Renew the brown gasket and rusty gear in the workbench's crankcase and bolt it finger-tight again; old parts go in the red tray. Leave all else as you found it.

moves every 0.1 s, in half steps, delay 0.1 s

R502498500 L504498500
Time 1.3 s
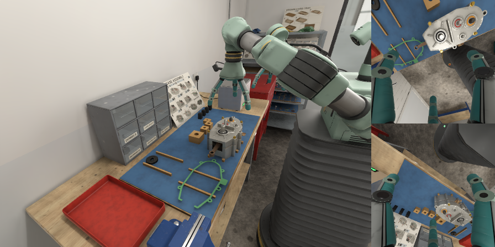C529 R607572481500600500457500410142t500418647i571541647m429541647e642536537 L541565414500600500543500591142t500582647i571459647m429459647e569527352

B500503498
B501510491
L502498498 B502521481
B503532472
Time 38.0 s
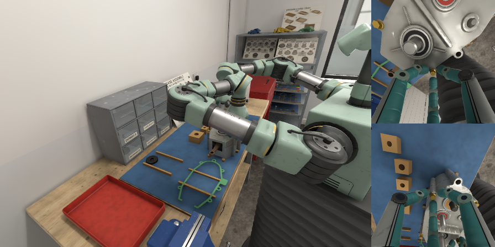C529 R546609470500600500555500416022t500481646i516510647m484509647e617550476 L550609419499600500578500563021t500518647i516491647m484491647e497550375

R502496498498644500500 L502496498500648500500
R502498498500644500500 L502496500500648500500
R504498498500644500500 L502498498500648500500
R502498498500646500500 L502498500500648500500
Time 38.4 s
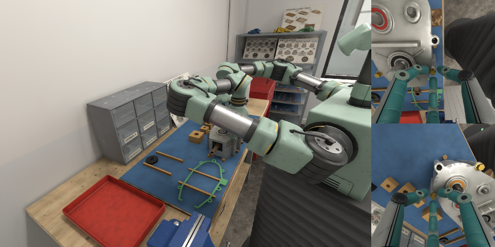C529 R546609470500600500463500407022t500481646i516510647m484509647e617553477 L550609419499600500596501470021t500518647i516491647m484491647e498544374

R502498498500646500500 L502498498500648500500
R502498498500646502500 L502498498498646500500
R502498498500644500500 L502498498500648500500
R504498498500644500500 L502498498498648500500
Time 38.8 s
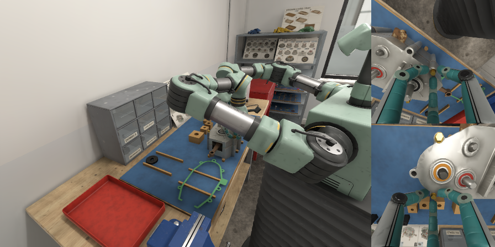C529 R546609470500600500405500468022t500481646i517510647m484509647e617557478 L550609419500600500539500408021t500518647i516491647m484491647e499541373

R502498498500636500500 L502496500500640500500
R502496498500598500500 L502498498500598500500
R502498498 L504498498500552500500
hold
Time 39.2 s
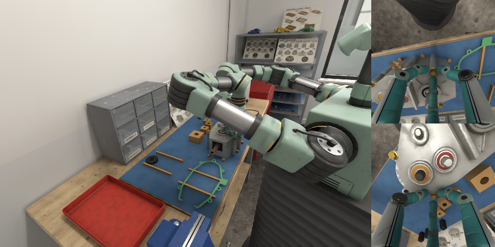C529 R546609470500600500404500528022t500481646i517510647m484509647e616559478 L550609419500600500477500403021t500518647i516491647m484491647e499539373

R502498498500502502500
hold
hold
R504496500500500500500t500503500i496498500m503498500 Lt500496500i497502500m504502500
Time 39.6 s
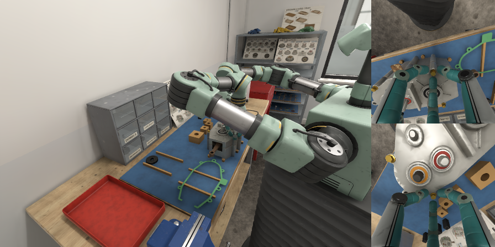C529 R546609470499600500405499531022t500481646i517510647m484509647e616560478 L550609419500600500474500403021t500518647i516491647m484491647e499539373

Rt500504500m504498500 Lt500495500i496503500m505503500
Ri496498500m504498500 Lt500495500i496503500
R502498498t500504500i496497500m504497500 Lt500495500i496503500m505503500
Rt500504500i496497500m504497500 Lt500495500i496503500m505503500
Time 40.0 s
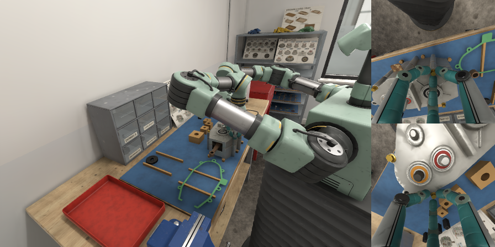C529 R546609470500600500405500531014t500485646i513508647m487508647e616560478 L550609419500600500474500403011t500513647i512493647m488493647e499539373

Rt500504501i499500500m504497500 Lt500499500i495503500m501501499
Rt500504501m505498500 Lt500501500i495503500
Rt500501499i496498498m503499498 L502498500t500496498i496502498m506504497
Rt500502498i493496497m505498497 Lt500494497i495502496m508505496
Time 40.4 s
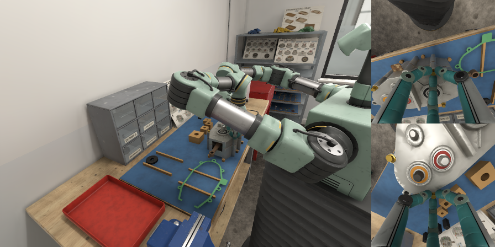C529 R546609470500600500405500531009t500488648i512507647m490505648e616560478 L550609419500600500474500403008t500513647i509495648m488493647e499539373

Ri493495497 Lt500494498i497501497m507504498
R502498498500492500500m504498498 L502498498500492500500
R504496498500452500500i495497498 L502496498500450500500i495502498
R504496498500406500500 L502496498500404500500i495502497m505504497
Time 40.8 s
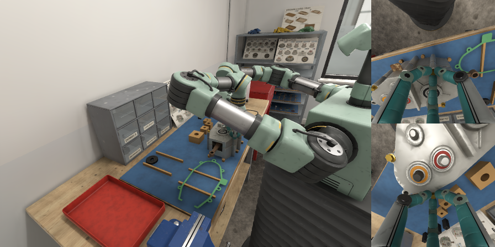C529 R546609470500600500404500529007t500488646i511506647m490505647e616560478 L550609419500600500476500403007t500511647i510495647m490494648e499539373

R504496498500370500500e498486496 L502498500502366500500
R504498498502356500500 L502498500502354500500
R502498498502354500500i495495497m505498497 L502498498500352500500i494503497
R504496498502352500500t500503499m506498497 L502496498500352500500t500495497i493503497m505505497
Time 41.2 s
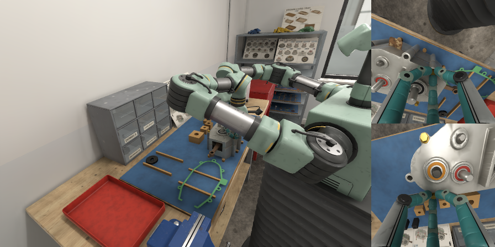C529 R546609470500600500409500458008t500488646i510507647m490505647e616557478 L550609419500600501549501413007t500511647i510495647m491494647e499541373

R502496498500354500500t500503498m507498496 L502496498500350500500e494526508
R504496500500352500500i495495497 L502498498500350500500
R504496500500354500500m507498497 L502498498500350500500
R504496498502354500500i494497497 L502498498500350500500
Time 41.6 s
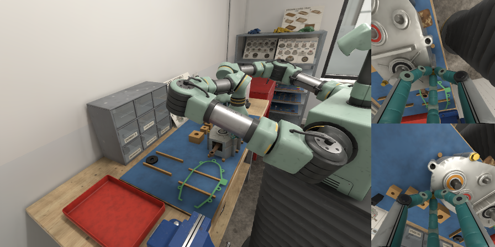C529 R546609470500600500474500403007t500489645i511505647m491506646e617553477 L550609419500600500598500482006t500511647i510495647m490495647e497545374

R504496498502354500500m505496497 L502496498500350500500
R504498500502354500500i494498497 L504496498500350500500
R502498500500352500500i495499498 L504496498500352500500
R502496500500354500500 L504498498500352500500i495504497m507503497
